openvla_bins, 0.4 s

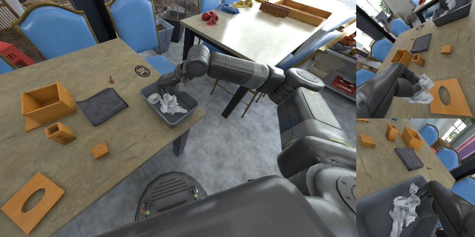R -51 -95 538, -4 51 86, -94 -30 14, 0, tips 14 43 123, 22 55 126, 3 54 126, -13 56 123, -28 89 109. L -493 161 275, -4 52 86, -11 85 -52, 0, tips 16 -40 125, 22 -53 126, 3 -48 126, -13 -47 122, -28 -49 109. Base. Camera 499, 4 -51 -86

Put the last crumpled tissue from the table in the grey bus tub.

130 124 122 128 128 129 184 127 106 129 128 144 128 128 142 127 129 140 126 128 128 128 185 86 132 127 139 146 0 128 128 128 128 128 128 128 128 128 128 128 128 128 128 128 128 128 128
